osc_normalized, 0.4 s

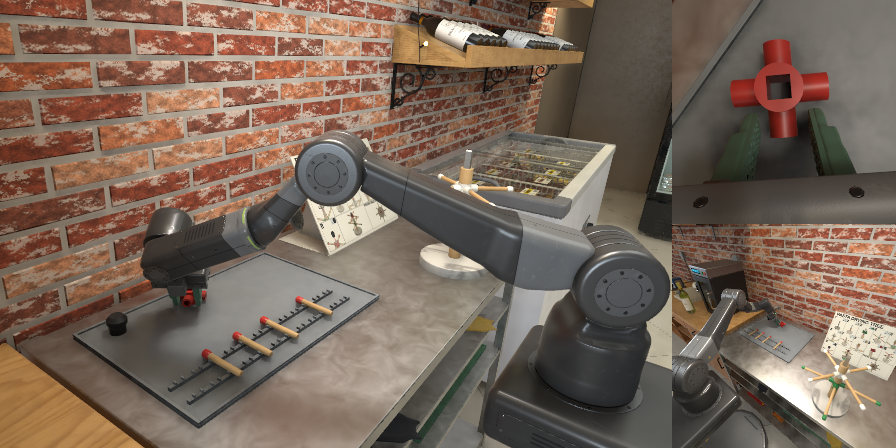R 821 175 31, 29 -35 -89, -77 -64 0, 36. Base. Camera 18 759 577, 54 -76 -35, -81 -59 5

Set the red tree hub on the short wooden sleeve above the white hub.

[0.000, -0.004, -0.006, 0.000, 0.000, 0.000, 0.99, 0.000, 0.000, 0.000]
